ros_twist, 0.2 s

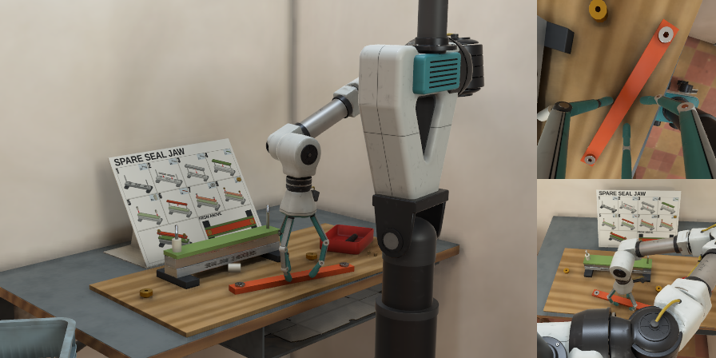R 376 -142 36, 2 0 -100, -93 36 -2, 58, tips 0 -36 199, 31 18 200, -30 18 199. Base. Camera -739 1330 674, 62 -76 -22, -77 -63 0

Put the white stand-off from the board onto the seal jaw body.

twist: {linear: {x: 0.011, y: 0.003, z: 0.076}, angular: {x: 0.12, y: -0.13, z: -0.31}}
gripper: {position: 0.058}
thumb: {thumb_x: 0.000, thumb_y: 0.000, thumb_z: 0.000}
index: {index_x: 0.000, index_y: 0.000, index_z: 0.000}
middle: {middle_x: -0.003, middle_y: 0.000, middle_z: 0.005}
cmd_vel: {linear: {x: 0.000, y: 0.000}, angular: {z: 0.00}}
